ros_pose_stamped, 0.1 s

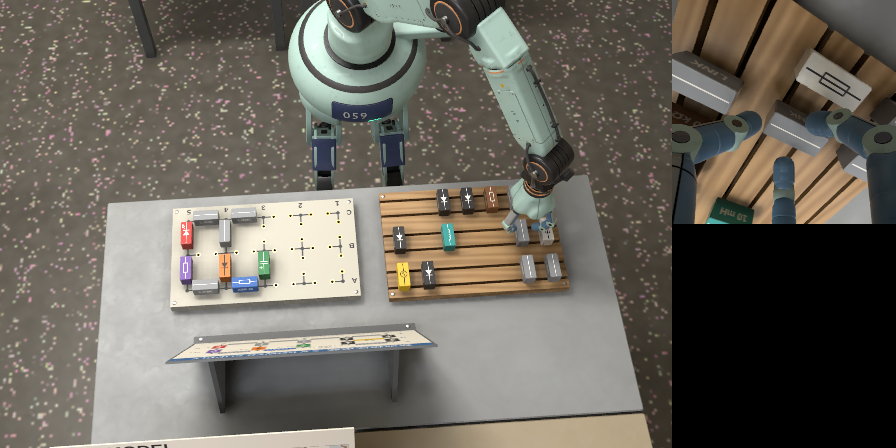R 397 324 850, -1 0 -100, 100 0 -1, 39, tips 0 -28 147, 24 14 146, -24 14 146. Base. Camera 1230 -128 2478, -46 2 -89, 7 100 -1
pose: {position: {x: 0.3966, y: 0.3241, z: 0.8499}, orientation: {x: -0.707, y: -0.707, z: 0.003, w: 0.002}}
gripper: {position: 0.0390}
thumb: {thumb_x: 0.0000, thumb_y: -0.0279, thumb_z: 0.1467}
index: {index_x: 0.0238, index_y: 0.0138, index_z: 0.1463}
middle: {middle_x: -0.0236, middle_y: 0.0136, middle_z: 0.1463}
base: {forward: 0.0000, left: 0.0000, turn_left: 0.000}

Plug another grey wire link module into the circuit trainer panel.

pose: {position: {x: 0.3977, y: 0.3244, z: 0.8376}, orientation: {x: -0.707, y: -0.707, z: 0.002, w: 0.001}}
gripper: {position: 0.0374}
thumb: {thumb_x: 0.0000, thumb_y: -0.0249, thumb_z: 0.1467}
index: {index_x: 0.0219, index_y: 0.0124, index_z: 0.1463}
middle: {middle_x: -0.0212, middle_y: 0.0122, middle_z: 0.1463}
base: {forward: -0.0001, left: 0.0000, turn_left: 0.000}
